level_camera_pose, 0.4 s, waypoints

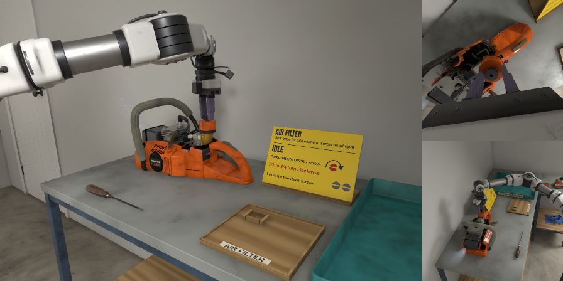R -19 159 982, 1 100 0, 51 -1 -86, 38. Base. Camera 364, -1 24 97, 100 4 0
R495540496501600500551499414038 B500500500

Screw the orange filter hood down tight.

R495540496501600500599499488038
